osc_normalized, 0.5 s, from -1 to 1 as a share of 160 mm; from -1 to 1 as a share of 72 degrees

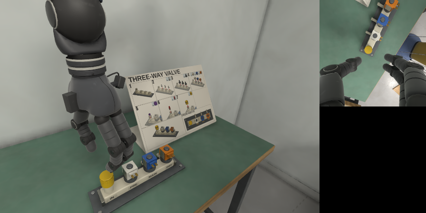R 688 33 186, 0 0 -100, -98 -19 0, 60, tips 0 -42 177, 15 41 178, -15 40 178. Base. Camera 412 152 439, 60 -66 -45, -73 -68 2

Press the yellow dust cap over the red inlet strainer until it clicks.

[-0.084, 0.018, 0.140, 0.002, -0.007, 0.000, 0.21, 0.000, 0.000, 0.000, 0.000, 0.000, 0.000, 0.000, 0.000, 0.000, 0.000, 0.000, 0.000]
